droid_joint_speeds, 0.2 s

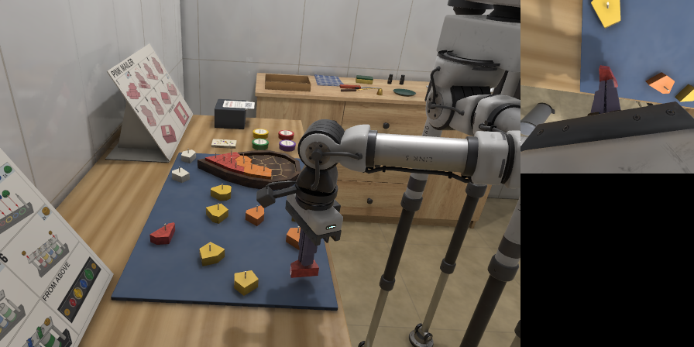R joints -75 98 93 118 84 83 138, 657 118 70, 0 -1 -100, 0 -100 1, 1. Torso joints 643. Base. Camera 967 584 531, -36 -80 -47, -92 39 5

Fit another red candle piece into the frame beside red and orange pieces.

[0.15, 0.20, -0.21, 0.08, -0.27, 0.12, -0.85, 1.00, 0.000, 0.000, 0.000, 0.00]
